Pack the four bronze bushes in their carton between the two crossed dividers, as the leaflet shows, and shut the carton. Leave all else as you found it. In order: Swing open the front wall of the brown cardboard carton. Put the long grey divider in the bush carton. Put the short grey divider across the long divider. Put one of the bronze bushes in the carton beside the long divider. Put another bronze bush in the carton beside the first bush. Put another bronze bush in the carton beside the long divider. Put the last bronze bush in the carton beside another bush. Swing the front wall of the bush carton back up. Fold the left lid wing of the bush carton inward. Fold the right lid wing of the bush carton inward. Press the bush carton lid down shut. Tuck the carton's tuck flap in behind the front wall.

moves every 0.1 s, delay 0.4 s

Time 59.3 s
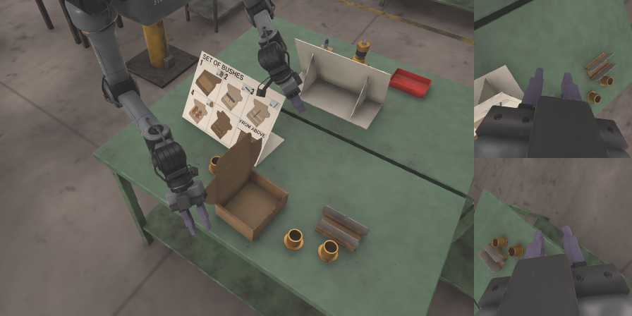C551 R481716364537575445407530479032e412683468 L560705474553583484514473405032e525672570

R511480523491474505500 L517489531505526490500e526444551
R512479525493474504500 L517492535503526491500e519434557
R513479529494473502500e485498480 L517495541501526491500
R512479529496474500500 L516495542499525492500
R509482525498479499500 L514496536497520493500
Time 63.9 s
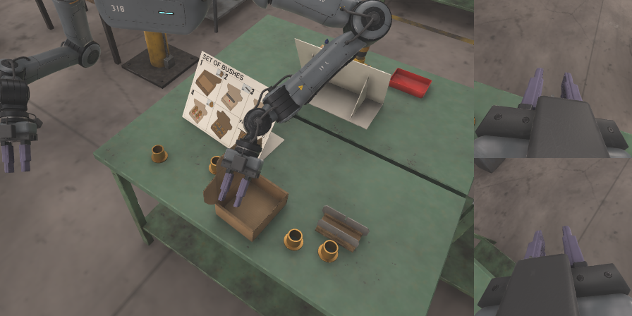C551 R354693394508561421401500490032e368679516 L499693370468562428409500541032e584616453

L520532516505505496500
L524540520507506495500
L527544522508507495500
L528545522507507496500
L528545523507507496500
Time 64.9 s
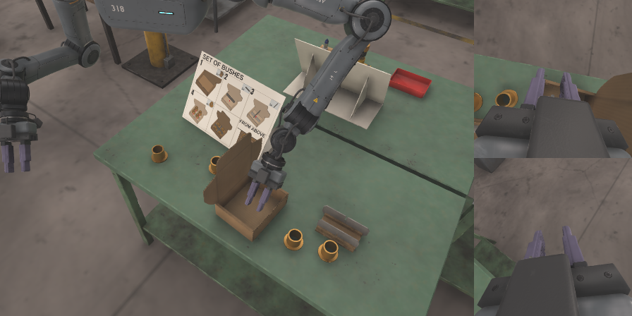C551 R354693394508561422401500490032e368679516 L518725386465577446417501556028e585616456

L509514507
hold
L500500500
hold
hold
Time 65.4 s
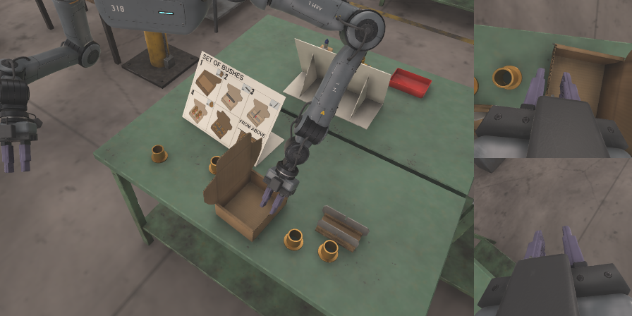C551 R354693394508561421401500490032e368679516 L530744395466584459423500564028e583622456

L500500500
L499505499
L497515497500501499500
L495525495
L495531495
L496529497
L498522499
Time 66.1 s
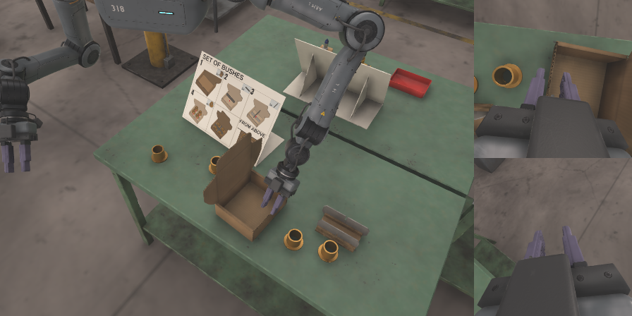C551 R354693394508561421401500490032e368679516 L530745395466585459423500564028e583624456

L500513499
hold
hold
L500500500501500500472
hold
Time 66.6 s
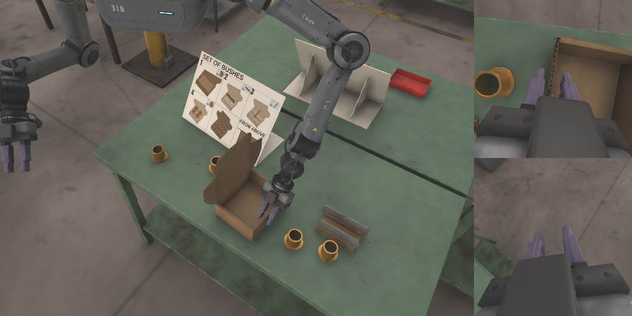C551 R354693394508561422401500490032e368679516 L527759393466585459424500565028e577636454

L500500500500500500500
hold
hold
hold
hold
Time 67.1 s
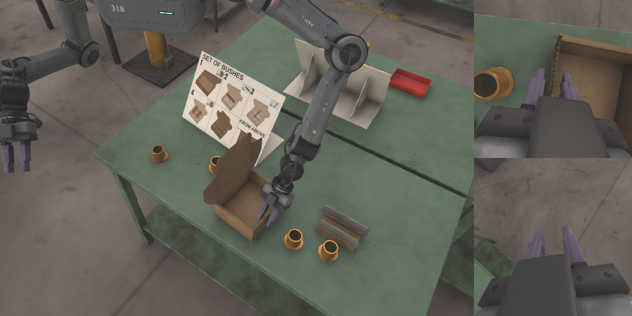C551 R354693394508561421401500490032e368679516 L527760393466585460424500565026e576637454

hold
L503501502500494500500e500499499
L507501505500488500500
L511501508500483500500
L513501511501479500500
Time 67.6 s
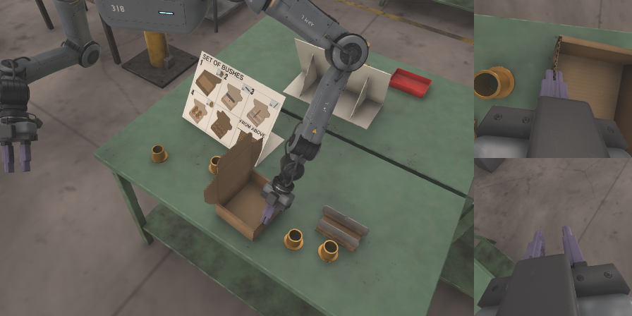C551 R354693394508561421401500490032e368679516 L528760393466585460424500565002e576637454

L513501512501477500500
L513501513500477500500
L512501514500477500500
L511501515500477500500
L509501517500477500500
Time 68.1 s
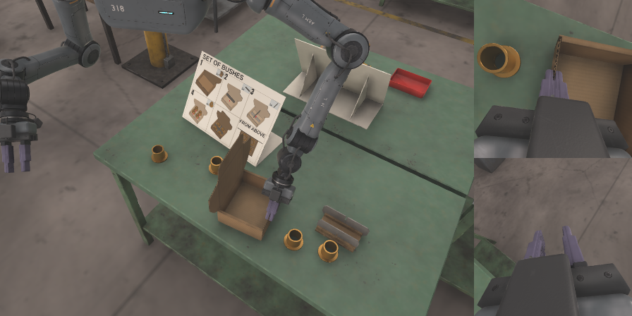C551 R354693394508561421401500490032e368679516 L533760397479585452408500540003e577636457

L508501517500477500500
L505501518500477500500
L504501517500476500500
L502501518500476500500e495510505
L501501518499477500500
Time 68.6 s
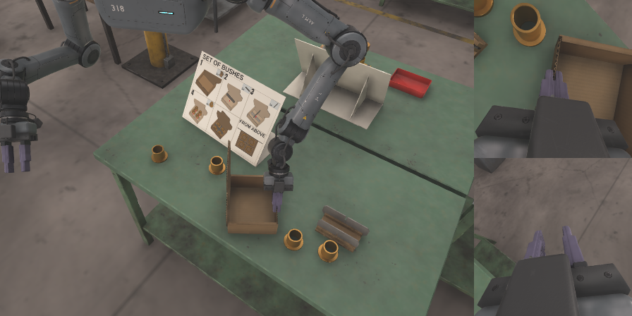C551 R354693393508561421401500490032e368679516 L539760405501585448400500497003e578638462

L499501518500477500500
L498501518500477500500
L496502517500477500500
L494501518500477500500
L492501518501477500500
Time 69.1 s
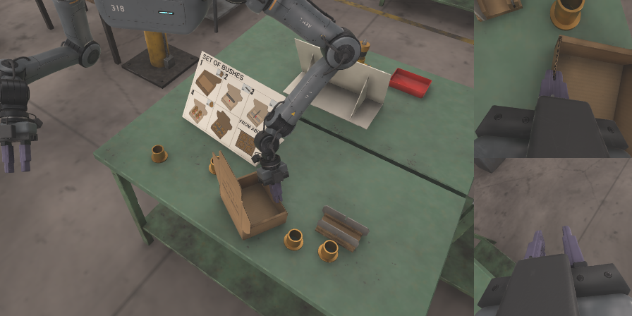C551 R354693394508561421401500490032e368679516 L540760415524585453411500454003e576642466

L491501517501477500500
L491501515500477500500
L490501514500479500500
L491501512500482500500
L493501507500486500525
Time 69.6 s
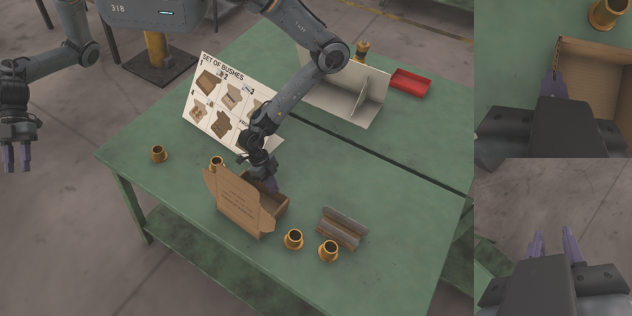C551 R354693394508561421401500490032e368679516 L538760424542585469440500420003e571650472

L496501504500493500500
L498501502500498500500
hold
hold
hold
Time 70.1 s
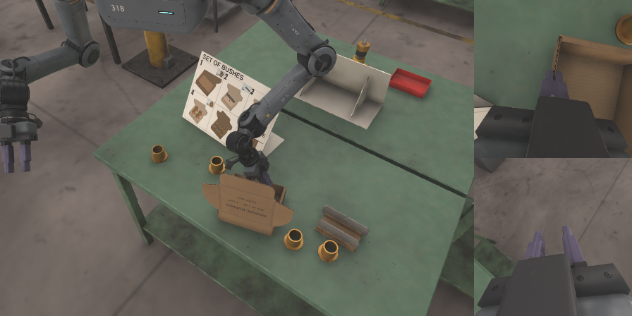C551 R354693394508561421401500490032e368679516 L533760430550585484470500405003e564658478

hold
hold
L500491499
L500480499
L502470499
L504466498500500500506
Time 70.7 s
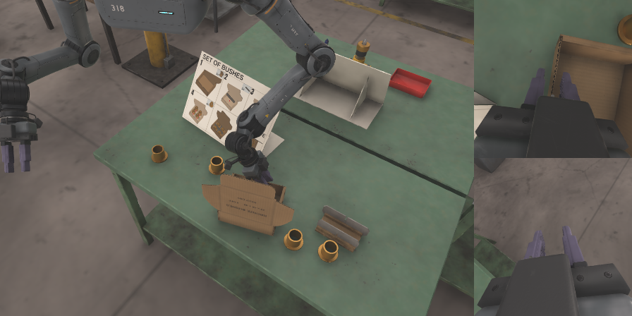C551 R354693394508561421401500490032e368679516 L533760431550585485470500405028e563659479

L514470492500502499500
L524479486500504499500
L535490479499505499500
L544498474499506499500e497498538
L550502471499508498500
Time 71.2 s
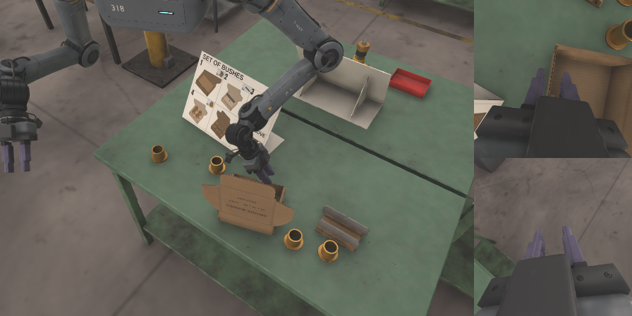C551 R354693394508561421401500490032e368679516 L534748430550585484470500405028e569653478

L551502471499508498500
L550502471499508499500
L549503472499508499500e496503505
L549502472499507499500e501501495
L547501472499507499500e503500489
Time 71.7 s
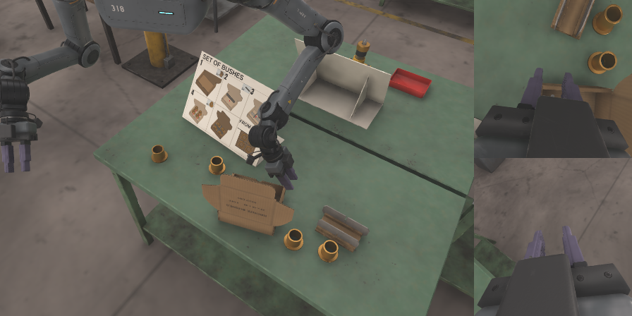C551 R354693394508561422401500490032e368679516 L554743418550584478460500408034e569650494

L539502478499506499500
L529502483499504499500
L515501491
L504500497500501500500
L500500500
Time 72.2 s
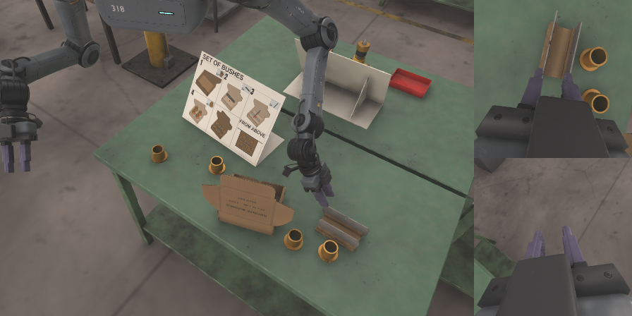C551 R354693394508561421401500490032e368679516 L582745403548583470447500415034e567651496

hold
L501501500
L508510499
L515521498499501500489
L518528496
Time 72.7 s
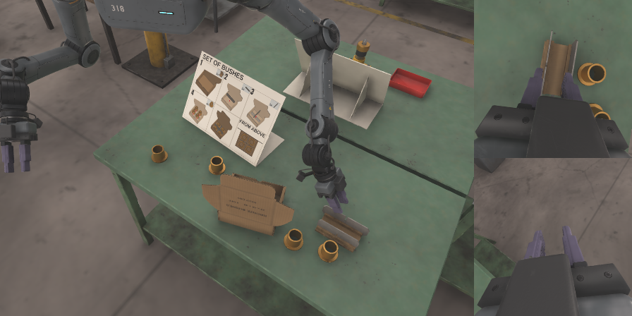C551 R354693394508561422401500490032e368679516 L590745399547582468443500418034e568651493

L518530496
L512524495e494510483
L506516497
L503508499
hold
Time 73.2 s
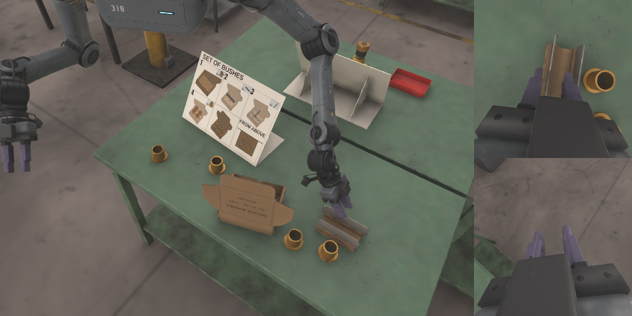C551 R354693394508561422401500490032e368679516 L595753398547582467443500418031e567654489

hold
L500499500500500500477
L500500500
hold
hold
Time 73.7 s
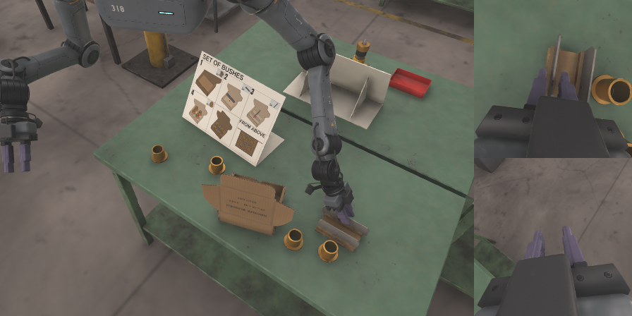C551 R354693394508561421401500490032e368679516 L599761397547582467443499418023e564658484

hold
hold
hold
hold
hold
hold
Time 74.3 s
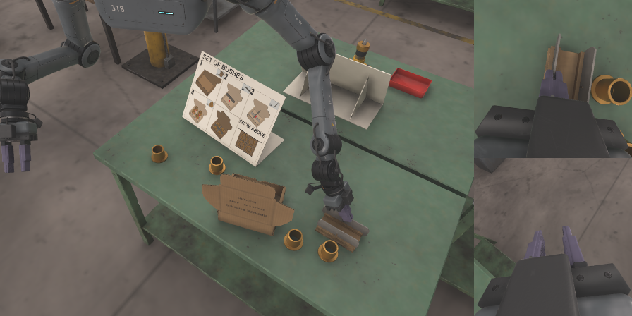C551 R354693394508561421401500490032e368679516 L599761397547582467443499418002e564658484

L500490500
L499479500
L498468501501499500500
L493462502
L480467504500498500500e507488515
L467478508500496500500e502495513
L454489510500495500500e496502509
L447497512500494500500e494506504
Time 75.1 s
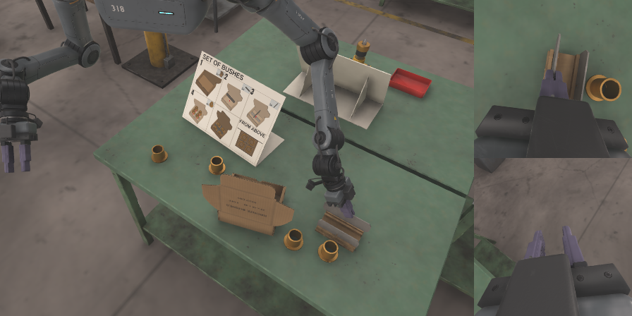C551 R354693394508561422401500490032e368679516 L598753397547582467443500418002e567654488

L444500512500494500500e496506496
L443500512500494500500e499505489
L444500513500494500500e501503480
L444500513500493500500e501503472
L444500512501493500500e500505465
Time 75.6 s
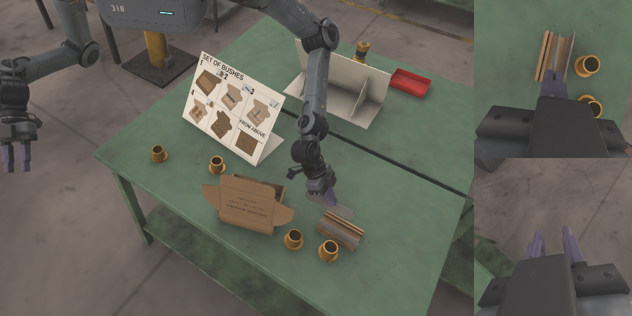C551 R354693394508561421401500490032e368679516 L579742401549582471450500414002e568652494

L444500512501494500500e496508461
L445500512500494500500
L448501513500494500500
L456500510501496500500
L466500507501497500500
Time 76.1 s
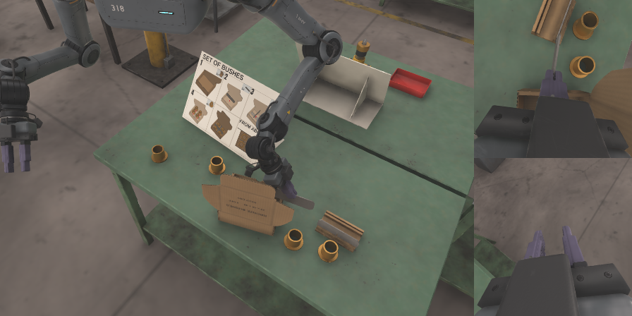C551 R354693394508561421401500490032e368679516 L547742408553582478461500408002e568654481

L481500505
L494500502500499500500
hold
hold
L501505499500501501500
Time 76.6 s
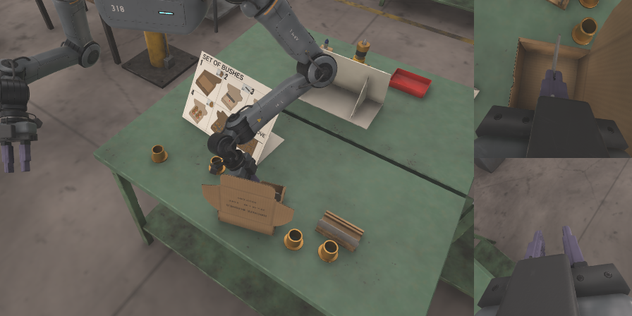C551 R354693394508561421401500490032e368679516 L522741413555582483469500405002e562660464

L502511498
L502519499
L501526499499501501500
L501530499
L500530500
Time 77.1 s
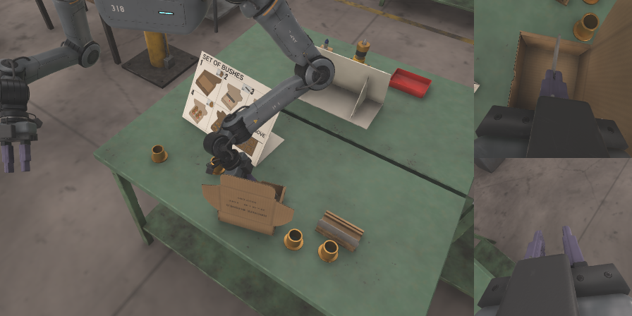C551 R354693394508561421401500490032e368679516 L520742413555582483470500405002e561660464

L499526500
L500520500
L501512500
L500506500
L500503500
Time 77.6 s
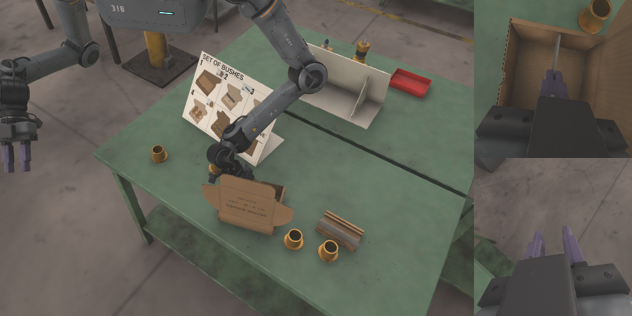C551 R354693394508561421401500490032e368679516 L521756413554582482469500405002e556665465

L500502500501500500517
hold
L500502500500500501500
hold
hold
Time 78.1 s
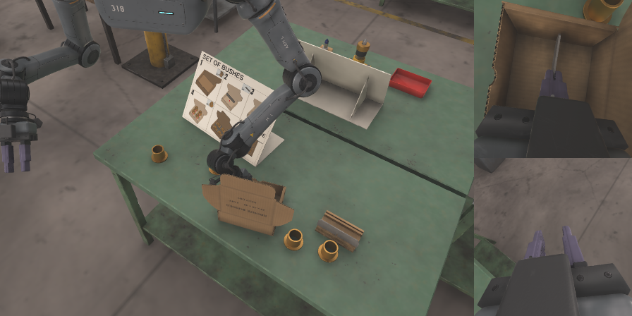C551 R354693394508561421401500490032e368679516 L521762413554582482469499405002e553667464

hold
hold
hold
L500490500
L501479500
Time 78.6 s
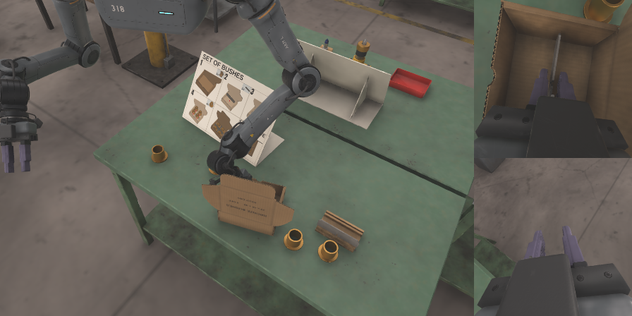C551 R354693394508561422401500490032e368680516 L521763413554582482469500405019e552667465

L507472497500501500500
L513470494500502500515
L527476489501504501500
L539485483501506501500
L548492480501507501500
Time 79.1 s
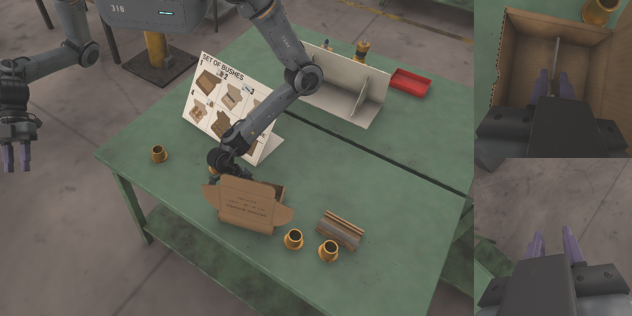C551 R354693394508561421401500490032e368679516 L521758413554582482469500405019e555666465

L552495477501508502500e505495536
L554497477501508502500
L555496476501508502500
L554496477501508502500
L552496479500508502500e500499504
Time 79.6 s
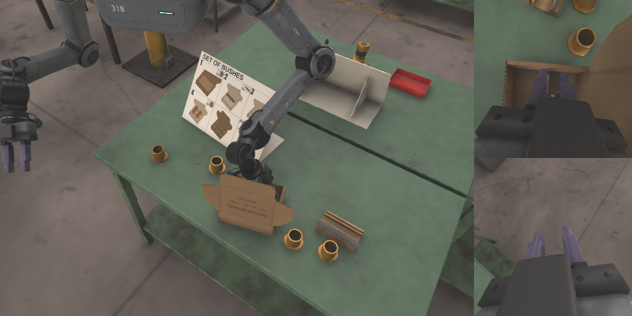C551 R354693394508561422401500490032e368679516 L538747405550584479461500408029e563660477

L543497482500507501500
L533497485500505501500
L517498492
hold
hold
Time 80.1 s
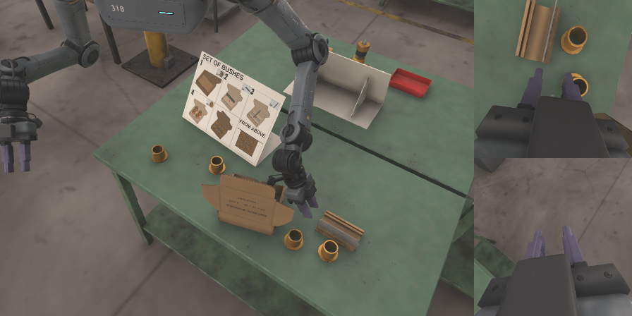C551 R354693394508561421401500490032e368679516 L567746394543586473447500415034e561660488

hold
L507512499
L515524498500500500489
L518530496
L516531495
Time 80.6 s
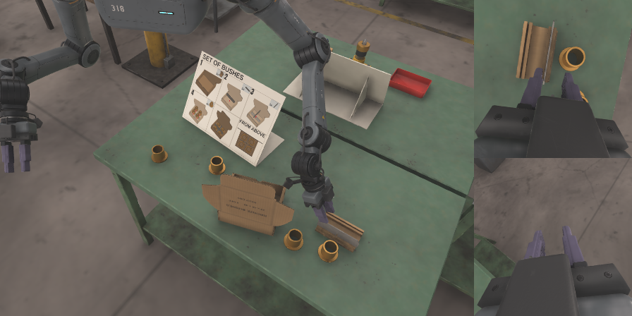C551 R354693394508561422401500490032e368679516 L576745390541587471443500418034e562659487

L510526496
L505517498
L502508500
hold
hold
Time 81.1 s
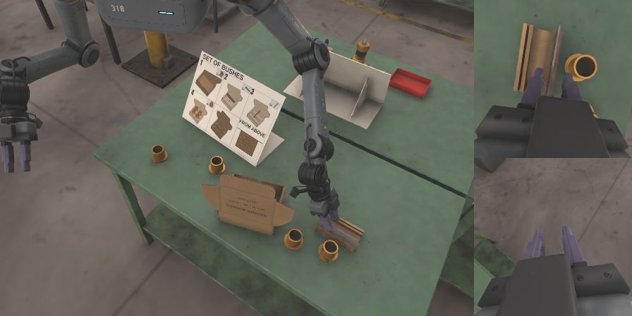C551 R354693394508561421401500490032e368679516 L584757389541587471443500418029e560662481

L500500500500500499477
hold
hold
L500500500
hold
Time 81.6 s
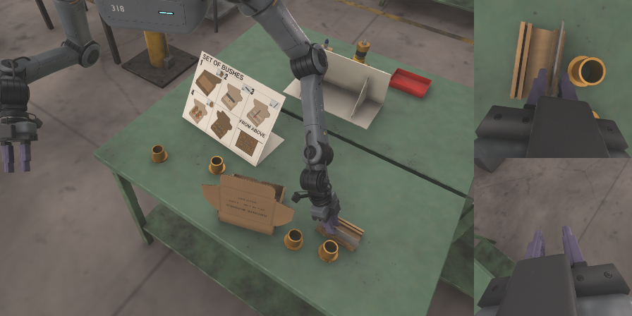C551 R354693394508561421401500490032e368679516 L585762388541587471443500418023e559663478

hold
hold
hold
L500490500501500501500e507494502
L499478501501501501500e511491509
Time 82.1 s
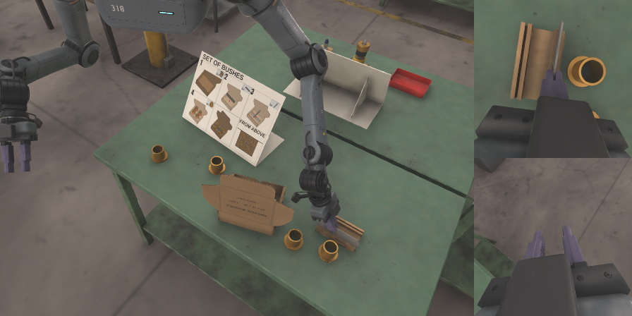C551 R354693394508561421401500490032e368679516 L585762388542586471443500418002e559663478

L498466502500503500500e512489516
L492461506500505500500e512486521
L481467512500512500500
L470478519500519500500
L459489527500525500500
L452496531500529501500
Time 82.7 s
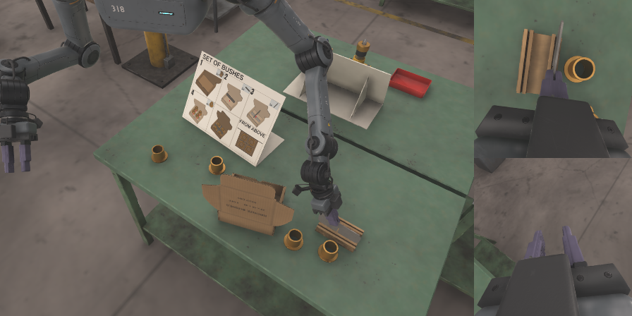C551 R354693394508561421401500490032e368680516 L584751389540587470440500420002e563660482

L450499532500531501500e519467515
L450499532500531500500e517470509
L449499531500531500500e512476505
L448500529500530500500e508483502
L447501523500530500500e505492497
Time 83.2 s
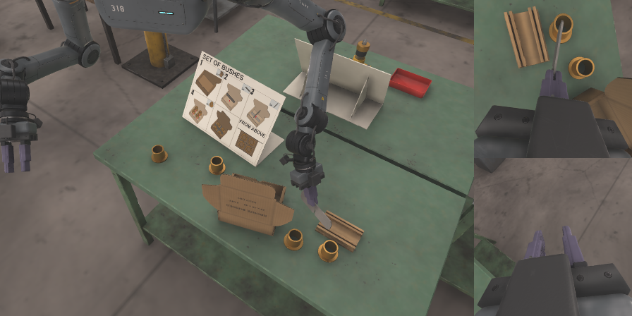C551 R354693394508561422401500490032e368679516 L563742402524587457412500452002e572646496

L446502516500529501500e502500493
L453501510500524501500e500505491
L463500505500518500500e499506491
L480501502500510500500e500504494
Le500501498
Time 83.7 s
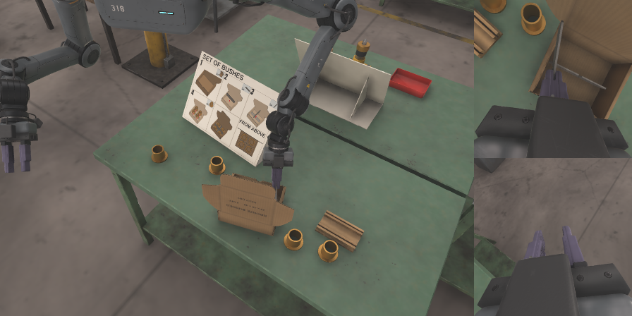C551 R354693394508561422401500490032e368679516 L534742416496587451400501508002e577635499

hold
hold
L500506499500501500500
L499512499
L498517499500500501500
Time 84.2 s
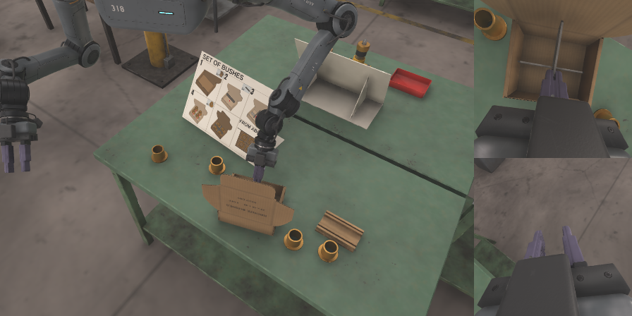C551 R354693394508561421401500490032e368679516 L521742418485587453405500531002e577637495

L498519499
L500516499
L500513500
L500512500
L500513500
